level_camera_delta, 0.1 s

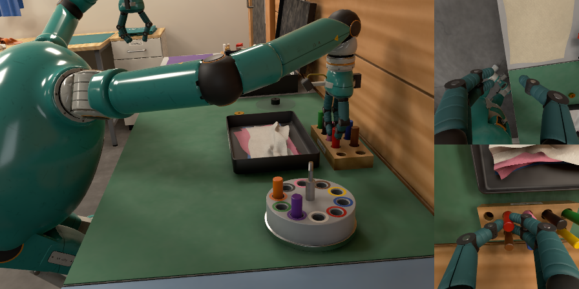R 254 362 857, 0 100 0, -4 0 100, 8, tips 0 -13 145, 12 12 146, -12 12 147. L -303 201 1451, 0 100 1, 99 0 -17, 42, tips 0 30 146, 12 -29 147, -12 -29 146. Base. Camera 433, -3 40 92, 100 7 0

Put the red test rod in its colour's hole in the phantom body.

R500492500500500500492t500509497i500494498m500492497 L500500500500500500501t500500500i500500500 B500500500
